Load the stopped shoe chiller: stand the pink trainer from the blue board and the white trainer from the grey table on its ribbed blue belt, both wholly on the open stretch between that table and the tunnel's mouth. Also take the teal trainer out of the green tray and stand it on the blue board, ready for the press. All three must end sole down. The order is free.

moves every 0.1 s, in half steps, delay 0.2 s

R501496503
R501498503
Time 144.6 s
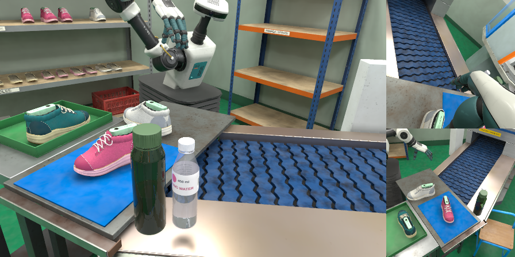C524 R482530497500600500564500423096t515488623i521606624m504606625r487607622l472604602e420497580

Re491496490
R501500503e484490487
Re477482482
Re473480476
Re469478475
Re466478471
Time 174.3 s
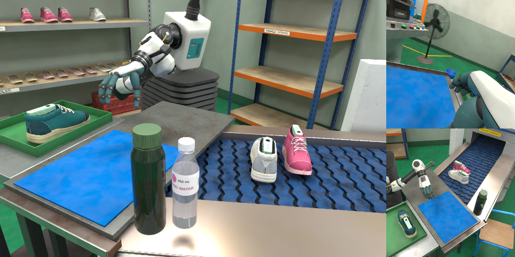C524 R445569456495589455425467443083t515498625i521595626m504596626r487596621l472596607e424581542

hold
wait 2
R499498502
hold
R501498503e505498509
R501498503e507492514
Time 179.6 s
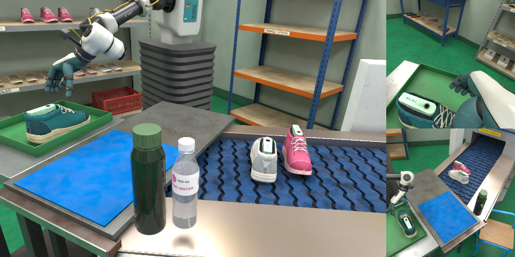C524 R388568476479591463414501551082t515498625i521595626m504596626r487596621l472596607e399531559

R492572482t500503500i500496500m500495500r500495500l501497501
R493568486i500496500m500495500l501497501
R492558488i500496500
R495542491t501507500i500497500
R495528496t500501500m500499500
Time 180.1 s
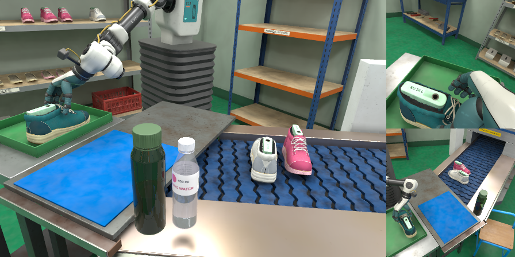C524 R387585472478591464414500551067t515506625i521588626m504588626r487588621l473589609e413545557

R498514499500498500500t500507500i500496500m500497500
Rt500498500i500500499m500499500
Rt500498500i500501500
Ri500495500r500495500l500497500
R500496504l500497500
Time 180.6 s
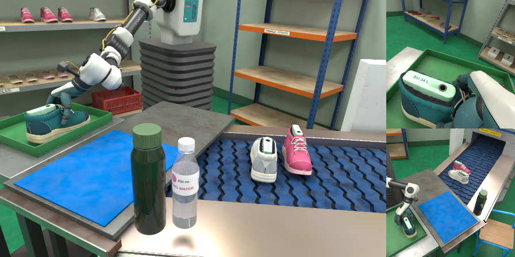C524 R386591470479591464413499550063t515508625i521585625m504586626r487587621l473589609e416546556

Rt500499500i500495500r500499500l499498500
Rt500506500m500498500r500499500l499506498
Rt501521498i499492499m500494499r500498500
Rt502535494i499485498m500491498r500496500l499505499
Rt502536493i499482497m500491498r500495500
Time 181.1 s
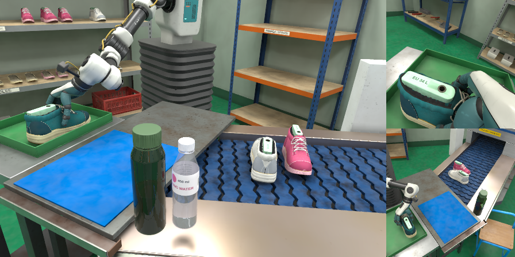C524 R386591470479591464413500550059t515509625i521582625m504584626r488585621l473586610e416546556

Rt502536492i500479497m501488498r500494500
R499492504t502535491i500477496m501487498r500494500
R499482504t502534491m501487498r501493499
R500466504m500489498r501493499
R500444504
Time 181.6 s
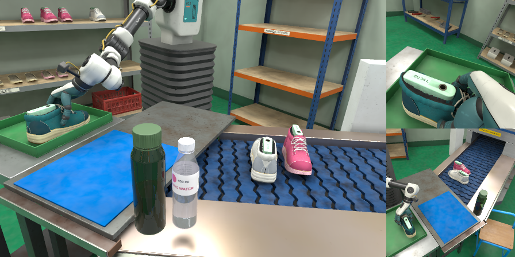C524 R386591470479591464413499550050t515515624i521579625m504580625r487582622l472589609e416546556

R501428503
R501418503t503535490i499477495m500487497r500494500
R500426504
R500448504
Rt504534490r500494499
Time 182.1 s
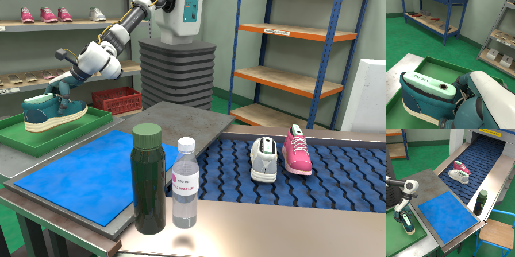C524 R386578470479591464413499550043t515518624i521575625m504577625r488579621l472589609e410540556

hold
hold
R517494494500492500500
R536494484498482499500
R559496472498472499500
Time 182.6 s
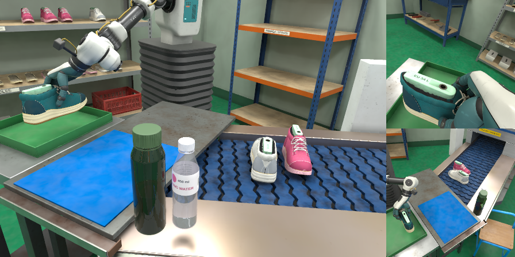C524 R386575470479591464413499550041t515519624i521574625m504575625r487576621l472589609e410540555

R572496464498464499500
R582498457500460500500
R585500454499458502500
R586500452500458500500
R586498452498456499500
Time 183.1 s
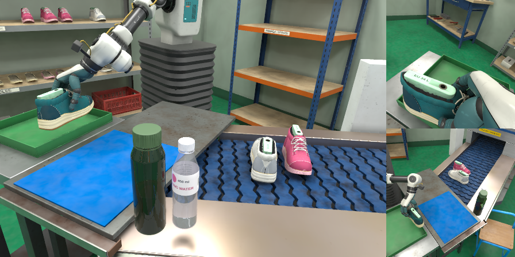C524 R404576460490591459402499522041t515519624i521574625m504575625r487576621l472589609e421546553

R586496452498456499500
R585498454498456499500
R585498454498458499500
R583498453498458499500
R581500453498458499500
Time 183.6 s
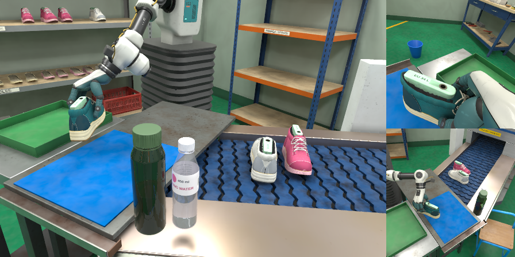C524 R423577449504591459401500489041t515519624i521574625m504575625r487576621l472589609e434548551

R578502456498460499500
R571506462498464499500
R563510467498468499500
R552518471498474499500t502534489m501491498r500495499
R544524477498478499500
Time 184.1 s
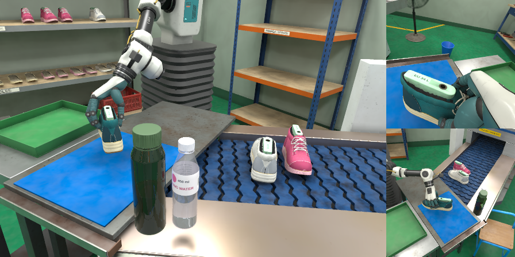C524 R442580437517591462410500457041t515519624i521574625m504575625r487576621l472589609e447546547

R529530486498486499500
R515532495498492499500
R506526502
R500520504t501526493i500485496m500493498r501496500
R500508504t500509498i500495499m500498499r500499500
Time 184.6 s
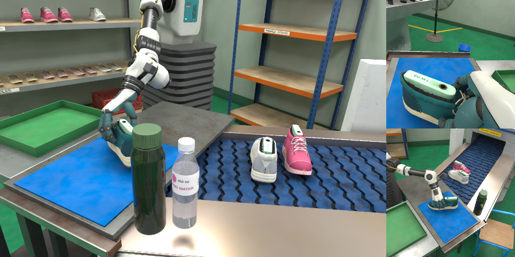C524 R450588432523591464416499445041t515519624i521574625m504575625r487576621l472589609e453544545

Rt500499500i500501500m500501500r500501500l500501500
Rt500497500i500503500m500503500r500503500l500503499
Rt501496500i500505500m500505500r500505500l500505498
Rt501489500i500513500m500513500r500513500l500508497
Rt501489500i500511500m500511500r500510500
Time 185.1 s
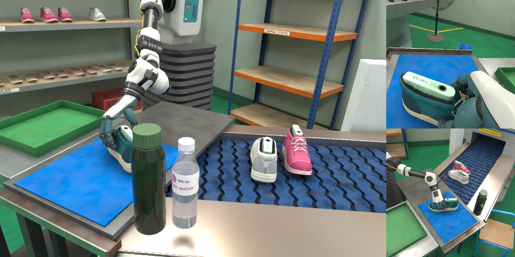C524 R451590432523590464416499445049t515514624i521577625m504579625r487579621l472591609e454544545

Rt500494500i500506500m500505500r500504500l500502499
Rt499500500m500499500l500497501
Rl500494502
Rl500494502
Rt500501500
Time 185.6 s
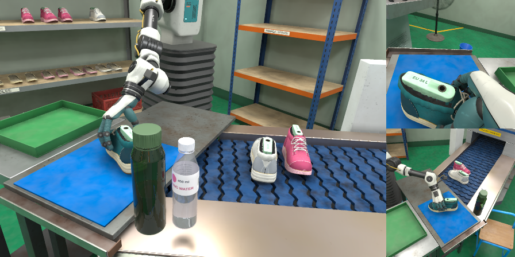C524 R451591432523590464416499445065t515507624i521587626m504587625r487587621l472592608e454544545

hold
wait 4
R498494506
hold
hold
Rt500501500
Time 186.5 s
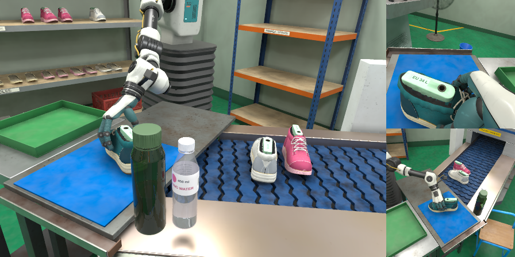C524 R450591432523590464416499445065t515507624i521587626m504587625r487587621l473589609e454544545

hold
R498482506t500488500i500512500m500512500r500512500l500510496
R496460511t501482499i500517500m500519500r500517500l500514494
R491434518t500480498m500518500l499514494
R486416525t500490498i500507499r500508500
R484404530t500497499i500504499r500505500
R486398535
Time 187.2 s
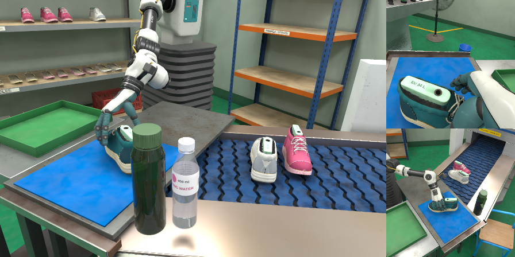C524 R449583434523590464416499445096t515488623i521603625m504605626r487603622l472603603e448546547

R490398546
R492404557
R495412567503500499500
R497422568
R501434563
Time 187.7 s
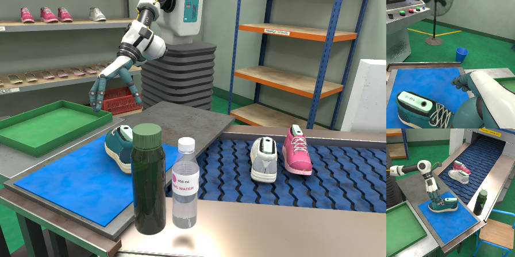C524 R446558446523590463416499445096t516487623i521606624m504606626r487607622l472604602e434547549

R502448555
R502464539
hold
R500492506
hold
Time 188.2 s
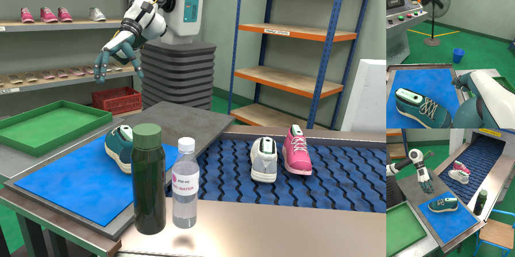C524 R446548457523590464416500445096t516487623i521606624m504607626r487607622l472604602e425545551

hold
hold
hold
hold
hold
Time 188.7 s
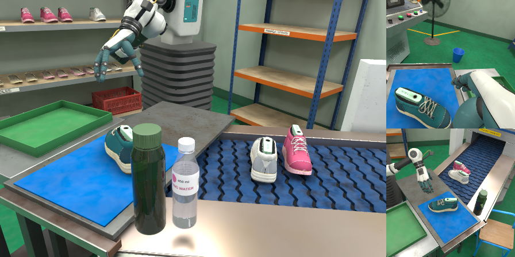C524 R446548457523591465416500445096t516487623i521606624m504607626r487607622l472604602e425545551

hold
hold
hold
hold
hold
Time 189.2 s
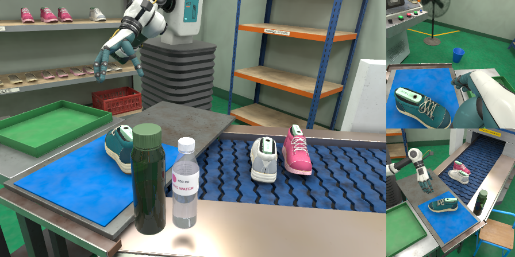C524 R446548457523591464416500445096t516487623i521606624m504607626r487607622l472604602e425545551

done
